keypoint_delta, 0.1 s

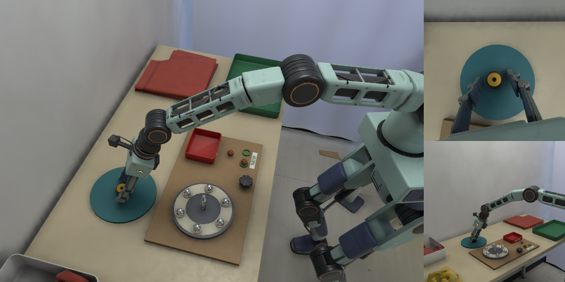R -224 860 565, -43 90 -4, -9 0 100, 62. Base. Camera 900, 4 75 66, 100 -5 0

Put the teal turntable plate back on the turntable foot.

R501504500 B500500500
